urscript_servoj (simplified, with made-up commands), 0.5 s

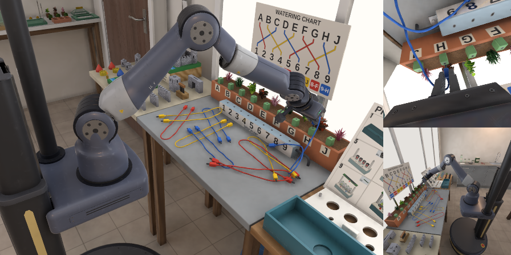R joints 23 54 63 39 28 -55, 729 -217 970, 69 3 -73, -4 100 0, 12. Torso joints 518. Base. Camera -159 -787 1532, 48 70 -53, 83 -55 1
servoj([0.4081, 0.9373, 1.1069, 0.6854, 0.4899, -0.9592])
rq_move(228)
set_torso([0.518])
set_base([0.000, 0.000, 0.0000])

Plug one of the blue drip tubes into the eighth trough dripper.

servoj([0.4087, 0.9650, 1.1158, 0.7327, 0.4623, -1.0122])
rq_move(255)
set_base([0.000, 0.000, 0.0004])
